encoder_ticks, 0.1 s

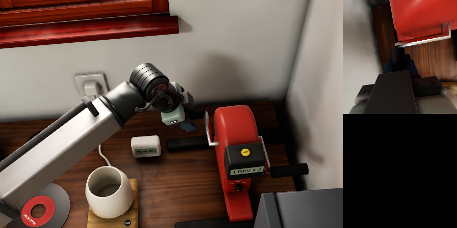R joints -35 100 244 244 -3 -75 35, 928 603 172, 37 21 -90, 4 -98 -21, 33. Camera 912 -13 972, -3 62 -78, 100 -4 -7
1650,3184,244,244,2019,1197,2444,33

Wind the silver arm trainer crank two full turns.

1657,3151,237,237,2026,1231,2436,28
